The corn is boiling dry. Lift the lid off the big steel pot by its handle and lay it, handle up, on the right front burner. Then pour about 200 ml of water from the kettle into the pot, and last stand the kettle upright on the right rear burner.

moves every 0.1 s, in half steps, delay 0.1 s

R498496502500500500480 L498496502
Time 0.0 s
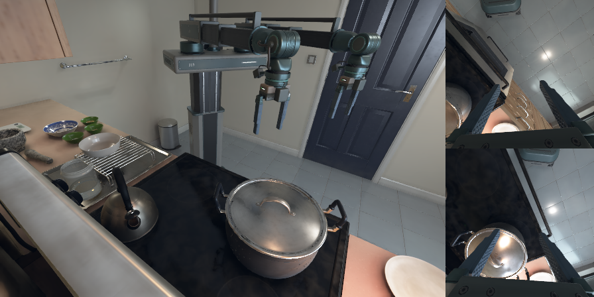C532 R542572395500600500590500543080e530509418 L617572432500600499590500543080e606509455

R497496490498496496500
R496496474493492493500
R494494456487486487500
R493492442482480481500
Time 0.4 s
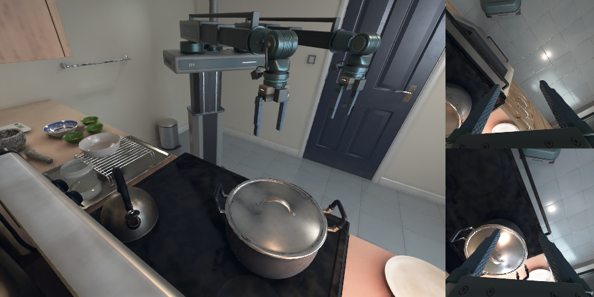C532 R542572390506600496587497548063e527509415 L616572432500600500590500543080e606509455

R493488434482478479500
R493486434482478479500
R495482438480478480500 L500496502
R495480442480478480500
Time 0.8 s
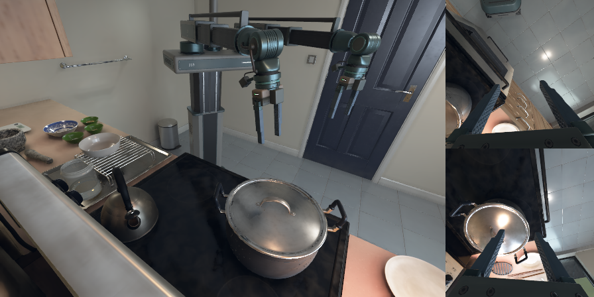C532 R541570376522596485577492563060e517509409 L616572432500600499590500543080e606509455

R496476446480478480500
R496474446480478480500
R498472450482478479500
R496468452482478479500
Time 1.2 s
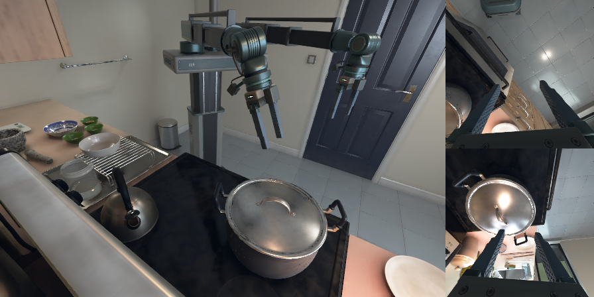C532 R540566364539589478565491576060e507509402 L617572432500600499590500543080e606509455

R496466456480478480500
R495464460480478480500
R495462462482478479500
R493460464482478479500
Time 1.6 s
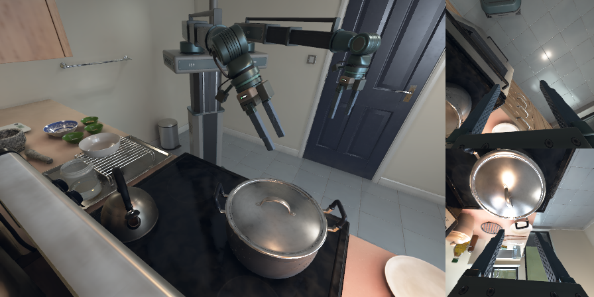C532 R539559355556579474550493586060e497509395 L617572432500600499590500543080e606509455

R493458468480476480500
R490456473480476480500
R490460479484480481500
R491466485489486485500
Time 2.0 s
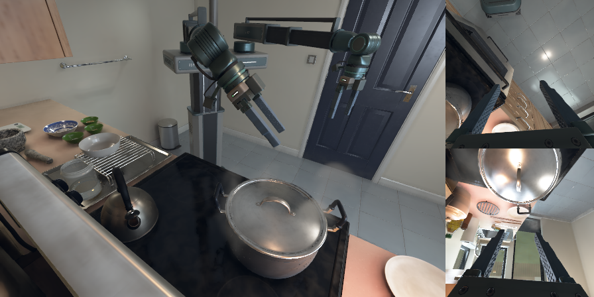C532 R537552348570567475535498594060e488509389 L616572432500600499590500543080e606509455

R497476492493492491500
R498488500496496496500
hold
hold
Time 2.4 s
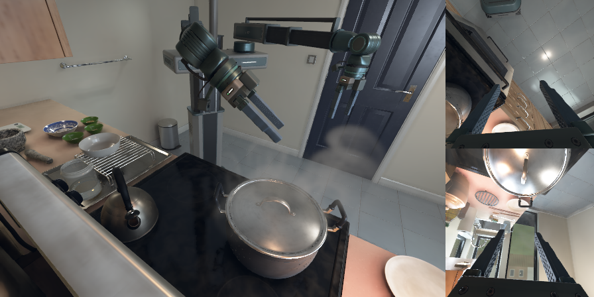C532 R537549347574563476531500595060e486509387 L616572432500600500590500543080e606509455

R500494502
hold
R500496502
R500504502e502508498 L500504502e500508498
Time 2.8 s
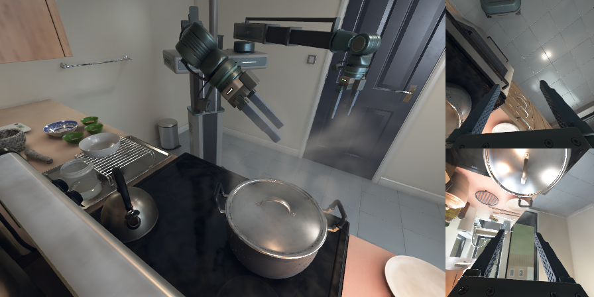C532 R537549347574563476531500595060e486509387 L616572432500600500590500543080e606509455

R500514502e502518498 L500514502e500518498
R500528502e500532498 L500528502e500532498
R498538502e502540498 L500540502e500540500
R498548504e504546498 L498550502e500546500
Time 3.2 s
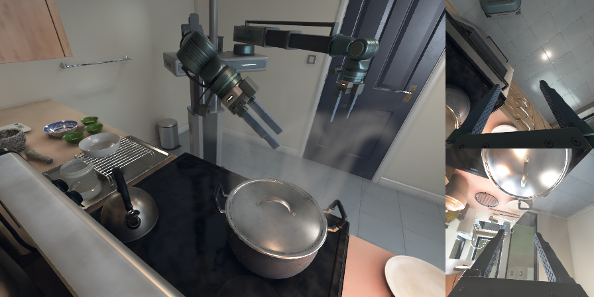C532 R537555347574563476531500595060e486515387 L617578432500600500590500543080e606515455

R498554504e506546498 L498554502e500546500
R500552504e506544498 L500554504e500544500
R500546502e504544498 L500552504e502544500
R500546502e502544498 L500554502e502544498
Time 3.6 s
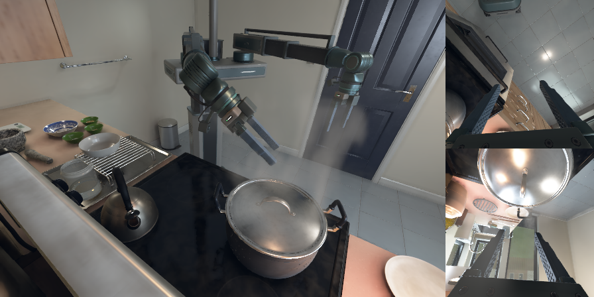C532 R537566347573564476531500595060e486525387 L617588432500600500590500543080e606525455

R500546502e502544498 L500552502e500544498
R500548502e502544498 L500554502e500544498
R500548502e502544498 L500556502e500544498
R500546502e502544498 L500554502e500544498
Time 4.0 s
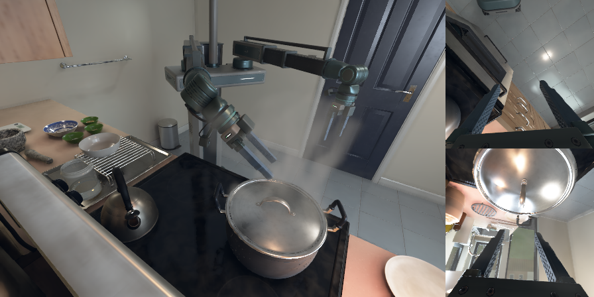C532 R537576347573564476531500595060e486535387 L617599432500600500590500543080e606535455

R498544502e500544498 L498554502e500544498
R498544502e500544500 L498552502e500544498
R498546504e502544500 L500554502e500544498
R500542504e500544500 L500550502e502544498
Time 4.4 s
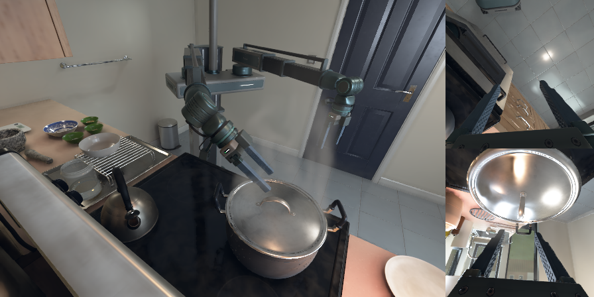C532 R537586347573564476531500595060e486545387 L616608432500600500590500543080e606545455

R500532502e498544500 L500540502e502544500
R500520502e498530498 L500524502e500530500
L500506502
hold
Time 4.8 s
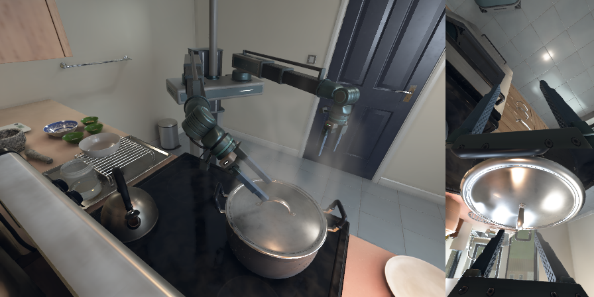C532 R537592347574563476531500595060e486552387 L617615431500600500590500543080e606552455

hold
hold
R500498500
R508506497502502506500
